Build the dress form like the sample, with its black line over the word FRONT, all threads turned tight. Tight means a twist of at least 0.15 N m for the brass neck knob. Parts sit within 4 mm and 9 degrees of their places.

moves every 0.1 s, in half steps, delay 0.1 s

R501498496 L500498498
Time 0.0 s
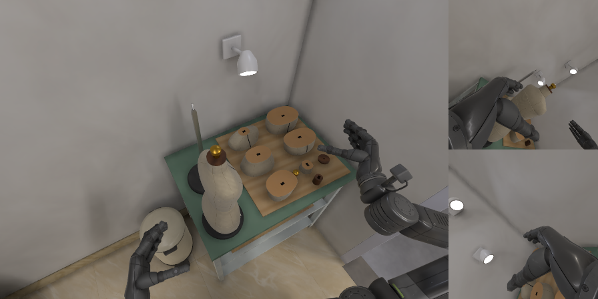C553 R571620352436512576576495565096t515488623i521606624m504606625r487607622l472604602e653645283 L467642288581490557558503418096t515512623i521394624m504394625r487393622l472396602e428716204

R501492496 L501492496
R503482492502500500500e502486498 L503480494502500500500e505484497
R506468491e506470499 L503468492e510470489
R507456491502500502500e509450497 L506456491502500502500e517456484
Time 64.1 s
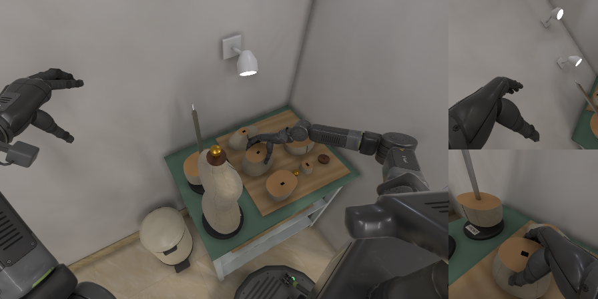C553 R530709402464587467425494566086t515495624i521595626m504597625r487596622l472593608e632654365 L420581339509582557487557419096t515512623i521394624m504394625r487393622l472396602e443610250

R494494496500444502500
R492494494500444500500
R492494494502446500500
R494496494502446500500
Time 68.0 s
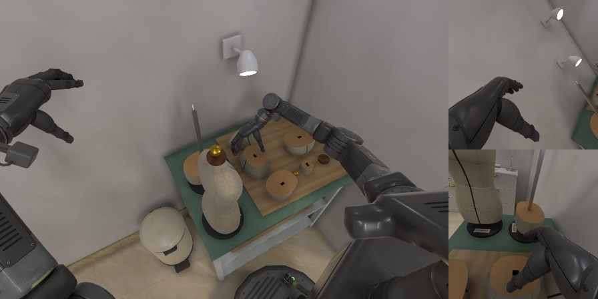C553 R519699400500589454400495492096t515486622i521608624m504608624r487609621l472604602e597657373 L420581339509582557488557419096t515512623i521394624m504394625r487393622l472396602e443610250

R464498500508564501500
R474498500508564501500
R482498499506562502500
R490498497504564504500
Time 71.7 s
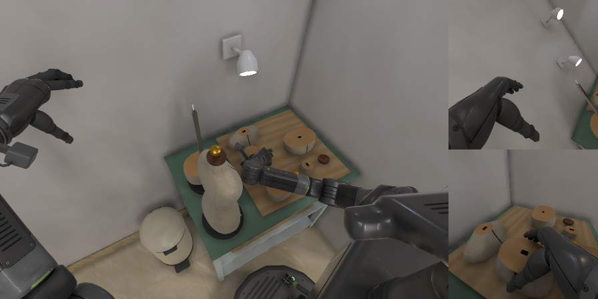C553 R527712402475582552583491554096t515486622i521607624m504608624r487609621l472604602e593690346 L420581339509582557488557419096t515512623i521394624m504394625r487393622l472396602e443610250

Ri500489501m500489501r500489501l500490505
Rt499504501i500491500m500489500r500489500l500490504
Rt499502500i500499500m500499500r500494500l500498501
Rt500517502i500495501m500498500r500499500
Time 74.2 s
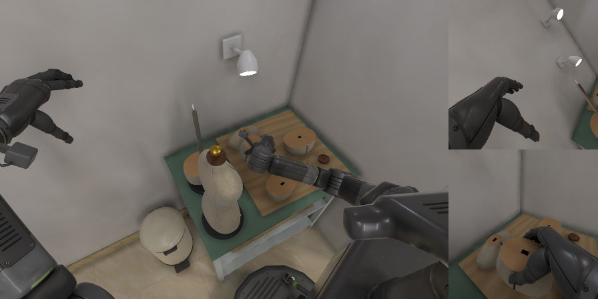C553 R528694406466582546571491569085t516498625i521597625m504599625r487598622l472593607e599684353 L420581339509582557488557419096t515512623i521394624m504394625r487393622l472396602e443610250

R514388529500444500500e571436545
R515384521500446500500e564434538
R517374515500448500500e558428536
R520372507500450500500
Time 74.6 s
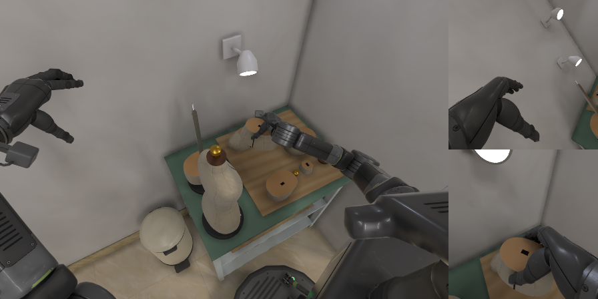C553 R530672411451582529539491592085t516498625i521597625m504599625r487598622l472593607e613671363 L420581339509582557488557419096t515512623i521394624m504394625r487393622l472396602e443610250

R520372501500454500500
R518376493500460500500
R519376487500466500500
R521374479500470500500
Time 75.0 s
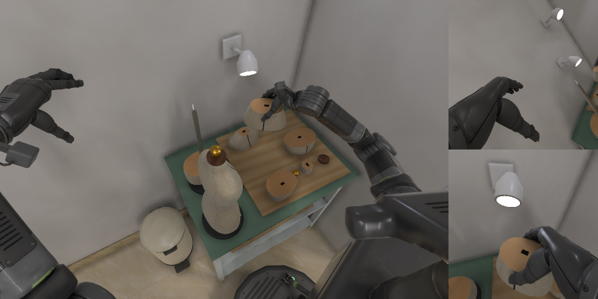C553 R533646411444582511506491599085t516498625i521597625m504599625r487598622l472593607e621657369 L420581339509582557487557419096t515512623i521394624m504394625r487393622l472396602e443610250

R522374473500472500500
R516376469500474500500
R508380466500474500500e468434528
R492382463500472500500e468420526
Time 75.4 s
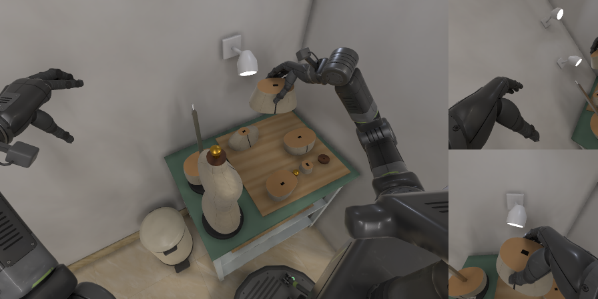C553 R538621407443582499486491599085t516498625i521597625m504599625r487598622l472593607e617645374 L420581339509582557488557419096t515512623i521394624m504394625r487393622l472396602e443610250

R476386464500470500500e469412522
R448406467500468502500e441428520
R420426471500468502500
R397460477500470500500
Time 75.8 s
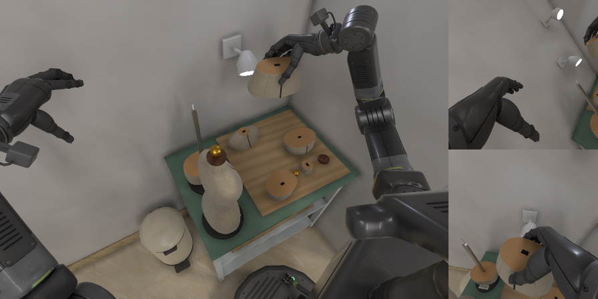C553 R533599399445582486465492593085t516498625i521597625m504599625r487598622l472593607e609628379 L420580339508582557487557419096t515512623i521394624m504394625r487393622l472396602e443610250

R385482481502474500500
R383498480502478502500
R385500475500482502500
R386506469500488502500
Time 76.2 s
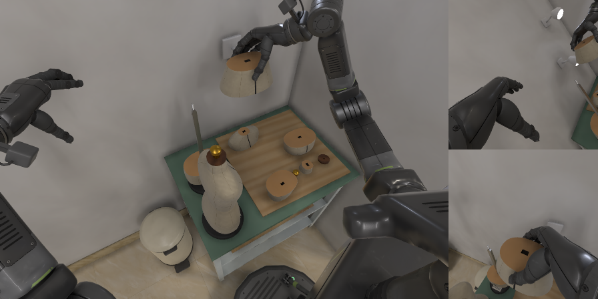C553 R510594395449583476447492584085t516498625i521597625m504599625r487598622l472593607e589623381 L420581340509582557488557419096t515512623i521394624m504394625r487393622l472396602e443610250

R384512463502494502500
R386516461
R394516463
R418512469
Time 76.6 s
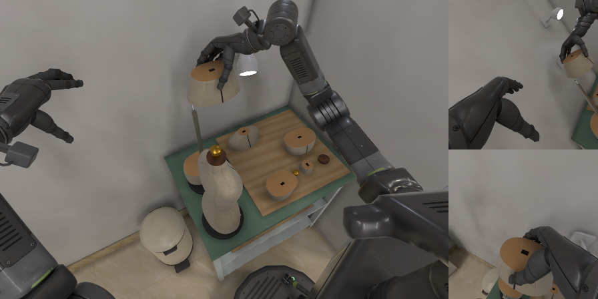C553 R485597389450583473442492581085t516498625i521597625m504599625r487598622l472593607e572622377 L420581339509582557488557419096t515512623i521394624m504394625r487393622l472396602e443610250

R443506476
R473500488
hold
R504498500500500500500
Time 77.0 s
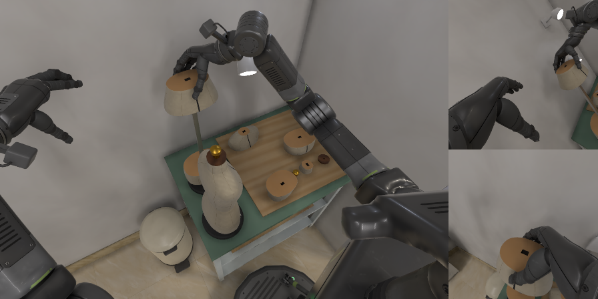C553 R472599384450583473442492581085t516498625i521597625m504599625r487598622l472593607e562621374 L420581339509582557488557419096t515512623i521394624m504394625r487393622l472396602e443610250

R504498498
hold
R502506498500500502500
R504516498
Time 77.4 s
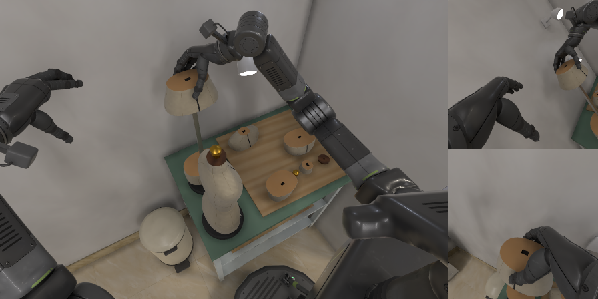C553 R472599384450583473442492581085t516498625i521597625m504599625r487598622l472593607e562621374 L420581339509582557488557419096t515512623i521394624m504394625r487393622l472396602e443610250

R504524500
R504524500
R504526500
R502526498e516516505
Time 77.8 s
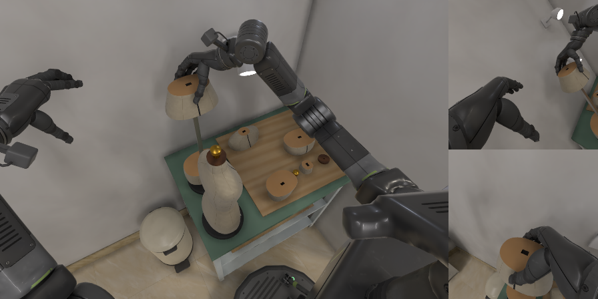C553 R472604384450582473442491581085t516498625i521597625m504599625r487598622l472593607e564626375 L420581339509582557488557419096t515512623i521394624m504394625r487393622l472396602e443610250

R502526496t500536498i500479501r500494501e514518503
R502528498
R502540498
R502554498
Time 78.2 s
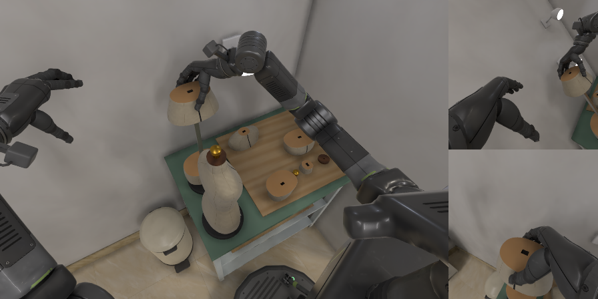C553 R472610384449582473442491581085t516498625i521597625m504599625r487598622l472593607e567630375 L420580339509582557487557419096t515512623i521394624m504394625r487393622l472396602e443610250

R502568498
R502576498
R502580498
R502582498
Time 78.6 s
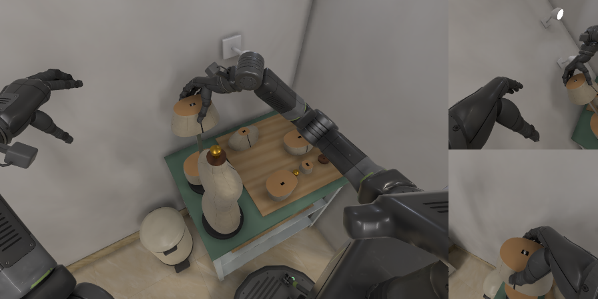C553 R472624384450582473442491581085t515498625i521597625m504599625r487598622l472593607e571639375 L420581339509582557488557419096t515512623i521394624m504394625r487393622l472396602e443610250

R502582498
R502582498
R502580498e529542492
R502580498
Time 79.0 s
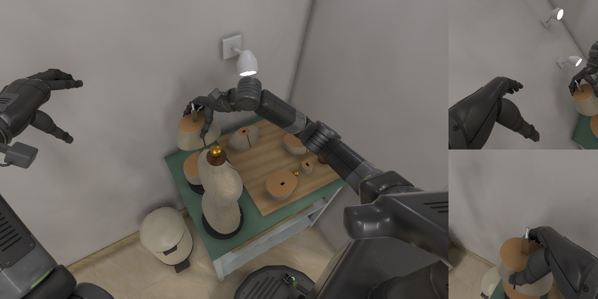C553 R472642384450582473442491581085t515498625i521597625m504599625r487598622l472593607e576650374 L420581339509582557488557419096t515512623i521394624m504394625r487393622l472396602e443610250

R502578498
R502582498
R502582498
R502580498
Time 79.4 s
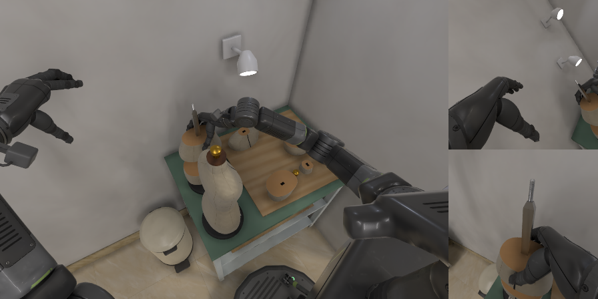C553 R472660384450582473442491581085t515498625i521597625m504599625r487598622l472593607e581659371 L420581339509582557488557419096t515512623i521394624m504394625r487393622l472396602e443610250

R502578498
R502574498
R502556498
R502538498
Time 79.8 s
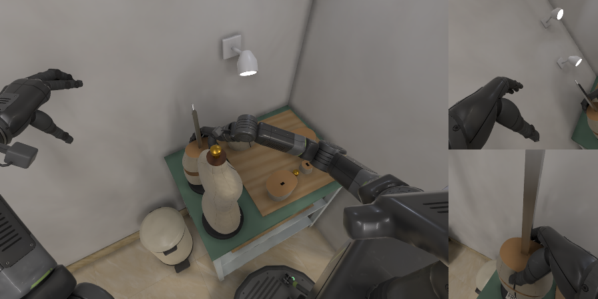C553 R472677384450582473442491581085t515498625i522597625m504599625r487598622l472593607e585667367 L420581339509582557488557419096t515512623i521394624m504394625r487393622l472396602e443610250

R502518498
hold
hold
hold
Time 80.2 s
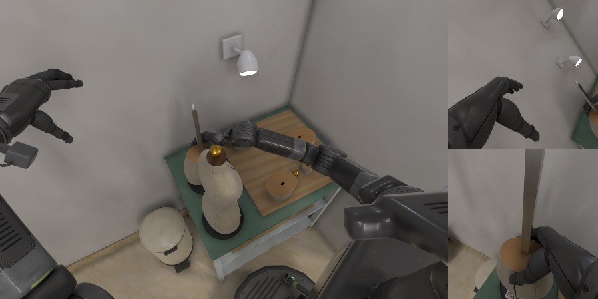C553 R472682384449582473442491581085t516498625i522597625m504599625r487598622l472593607e586669366 L420581339509582557488557419096t515512623i521394624m504394625r487393622l472396602e443610250

R502500498500500500500t501527500i499484501m500491500r500496500
Rt500509501i500495501m500497500r500499500
Rt500499500i500501500m500501500r500501500l500501500
Ri500501500m500501500r500501500l500502500
Rt499499500i500502500m500502500r500502500
Rt499498500i500502500m500502500r500502500l500502499
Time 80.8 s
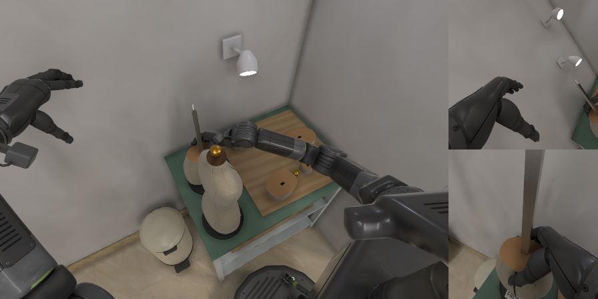C553 R472682384449582473442491581089t516495624i522599625m504601625r487600621l472595607e586669366 L420581339509582557488557419096t515512623i521394624m504394625r487393622l472396602e443610250

Rt500495500i500505500m500505501r500505500l500506497
Rt500490497i500508497m500509498r500510498l500513493
Rm500507498r500508499l500513492
Ri499504498l500508495
Rt499498499
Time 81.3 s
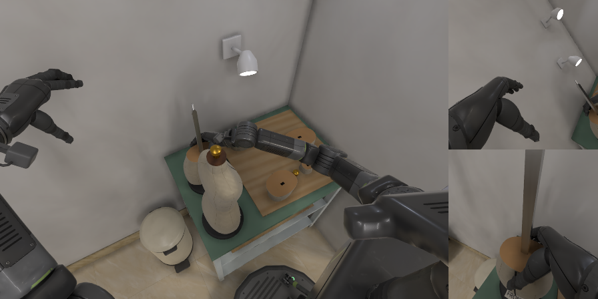C553 R472682384450582473442491581096t516487622i522607623m504609624r487609620l473604602e586669366 L420581339509582557488557419096t515512623i521394624m504394625r487393622l472396602e443610250

hold
R502494500m500500501l499501499
R511480509e509486511
R527466520
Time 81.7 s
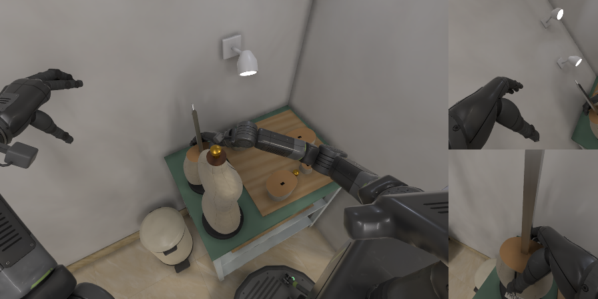C553 R472682384450582473442491581096t515485621i521608622m504610624r487610620l473603603e586669366 L420581339509582557488557419096t515512623i521394624m504394625r487393622l472396602e443610250

R544456533m500499500l499502499
R553456542
R550464537
R536476528l499504498
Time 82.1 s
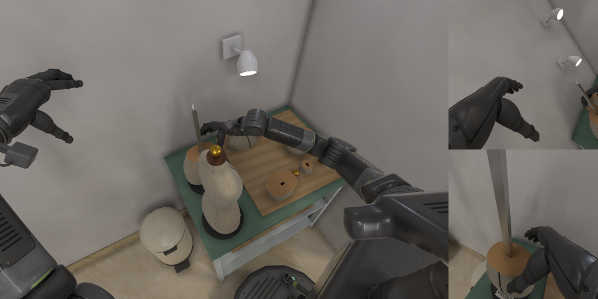C553 R481674392449582473442491581096t515485621i521608622m504609624r487610620l472604602e592664370 L420581339509582557488557419096t515512623i521394624m504394625r487393622l472396602e443610250

R519488513
Rl499503498
Rl500502499
hold
hold
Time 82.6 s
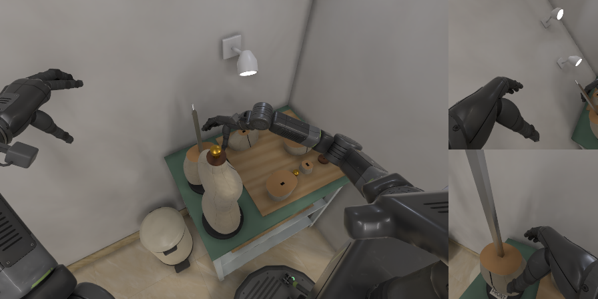C553 R485672394449582473442491581096t515485621i521608622m504609624r487610620l472606601e596662371 L420581339509582557488557419096t515512623i521394624m504394625r487393622l472396602e443610250

Re489518489
Re475540476
Re466550468
Re460552465
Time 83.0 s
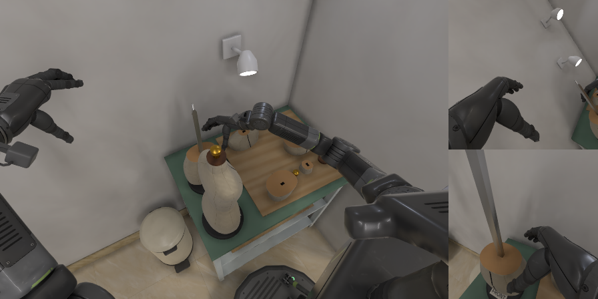C553 R485672394449582473442491581096t515485621i521608622m504609624r487610620l472607600e594666369 L420580339509582557487557419096t515512623i521394624m504394625r487393622l472396602e443610250

Re458548463
R500498498e455544459
Re453536459
Re466524472
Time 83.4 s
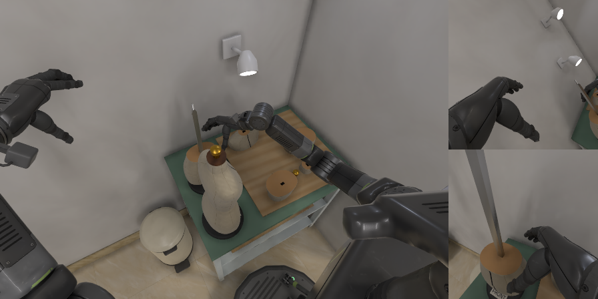C553 R485672394449582473442491581096t515485621i521608622m504609624r487610620l472607600e586676361 L420581339509582557488557419096t515512623i521394624m504394625r487393622l472396602e443610250

hold
hold
hold
R527508490t500496498i500504498m500504498r500503498l500503498
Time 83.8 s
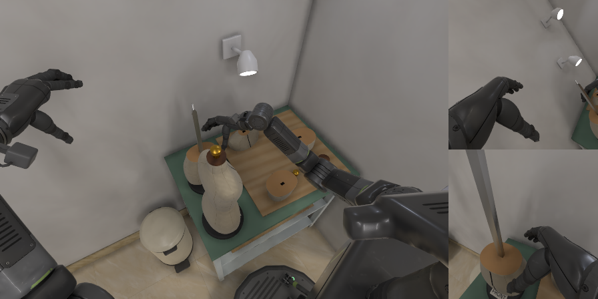C553 R485672394450582473442491581096t515485621i521608622m504609624r487610620l472607600e582679357 L420581339509582557488557419096t515512623i521394624m504394625r487393622l472396602e443610250

R554522477502498498500t500494496i500506496m500506496r500506496l500505496
R582536467i500506497
R599542462502498498500
R607548457500498496500l499503497
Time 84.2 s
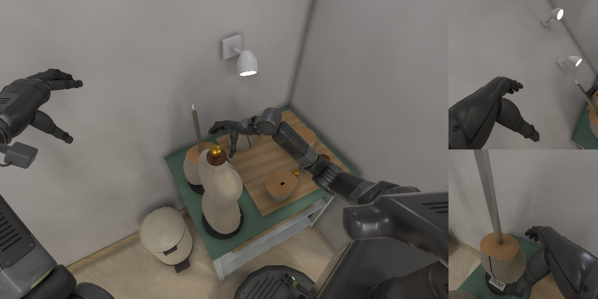C553 R494676391450583474442491581096t515480618i521614619m504614621r487615617l472610598e592683355 L420581339509582557488557419096t515512623i521394624m504394625r487393622l472396602e443610250

R607548457500498496500t501499500
R609550455500496496500
R609550457502496496500e613508433
R607550457t499500500
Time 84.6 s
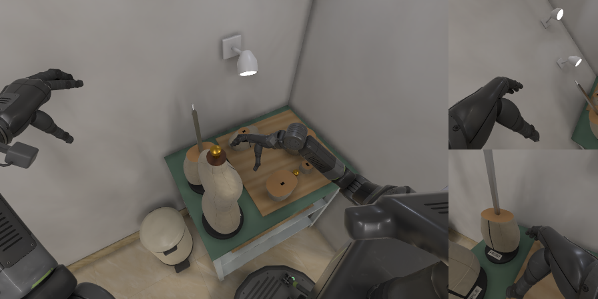C553 R517687382452584474440491580096t516479618i521615619m504615620r487616617l472610598e616688344 L420581339509582557488557419096t515512623i521394624m504394625r487393622l472396602e443610250

R607550457500498496500t499500500
R607550457500498494500
R599544460
R580536467500498496500
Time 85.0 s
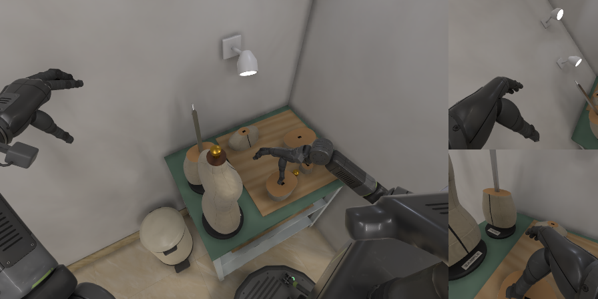C553 R539697373455586474439492579096t515479618i521615619m504615620r487616617l472610598e638686327 L420580339509582557487557419096t515512623i521394624m504394625r487393622l472396602e443610250

R556526476
R529514486500498498500
hold
hold
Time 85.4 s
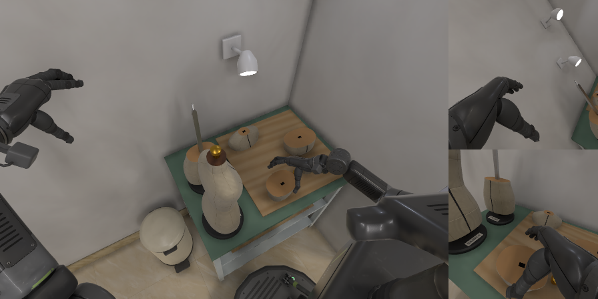C553 R552703368457586474438492578096t515479618i521615619m504615620r487616617l472610598e648682315 L420580339509582557487557419096t515512623i521394624m504394625r487393622l472396602e443610250

hold
hold
hold
R500518498
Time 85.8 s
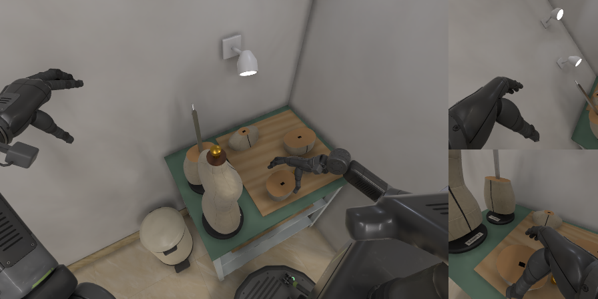C553 R552703368457586474438493578096t515479618i521615619m504615620r487616617l472610598e649682316 L420581339509582557487557419096t515512623i521394624m504394625r487393622l472396602e443610250

R500538498
R500548498
R498546498
R498536498
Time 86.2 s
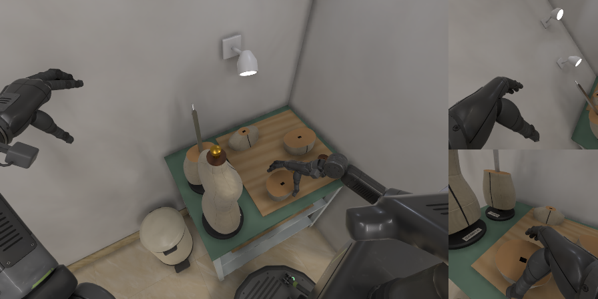C553 R552711368457586474438493578096t515479618i521615619m504615620r487616617l472610598e648683313 L420580339509582557488557419096t515512623i521394624m504394625r487393622l472396602e443610250

R500524498
R500512498
Re494506494
R500498500
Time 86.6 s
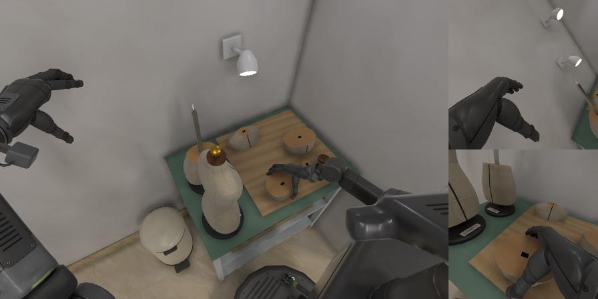C553 R552716368457586474438493578096t515479618i521615619m504615620r487616617l472610598e647684311 L420580339509582557488557419096t515512623i521394624m504394625r487393622l472396602e443610250

hold
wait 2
Rt506499501i500489504m500489503r500486504
Rt506510505i501486505m500486503
Rt503512506i502486505m499488503r498486504
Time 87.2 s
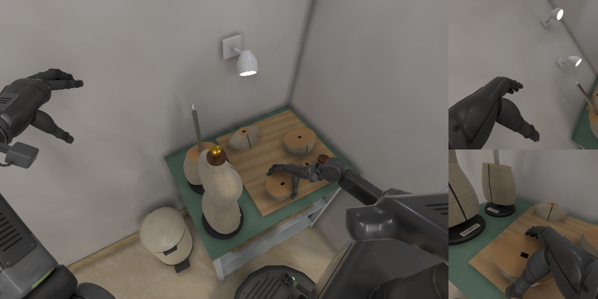C553 R552716368457586474438493578096t518478618i521610621m504610622r487609619l472610598e647685311 L420580339509582557488557419096t515512623i521394624m504394625r487393622l472396602e443610250

Rt498514505i500494503m499489503r498486502
Rt494523505i499490502m499490502r499486502
Rt490532506i499485503m500490502r500486501
Rt487532504i499485503m500488501r501486500
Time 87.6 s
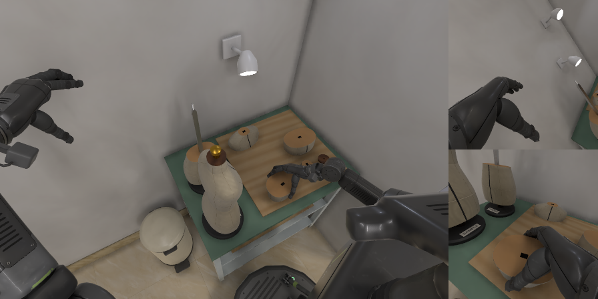C553 R552716368457586474438493578096t518487622i522606623m503598625r485595621l472610598e647685311 L420580339509582557487557419096t515512623i521394624m504394625r487393622l472396602e443610250

Rt487532504m501487501r501486500
Rt488535504m501488500
Rt490535504
hold
hold
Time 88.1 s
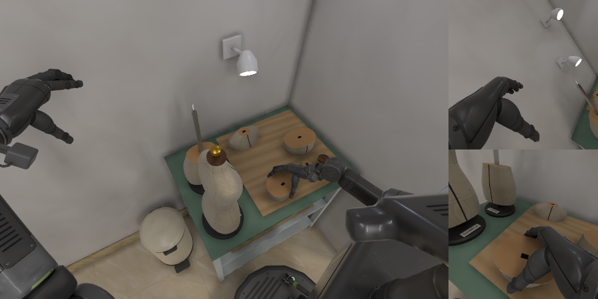C553 R552715368457587474438493578096t514485622i522605623m503598625r485594621l472610598e647685311 L420580339509582557488557419096t515512623i521394624m504394625r487393622l472396602e443610250

R497492508500482500500
R495484516500466500500
R493480522500454502500
R491482521500450502500
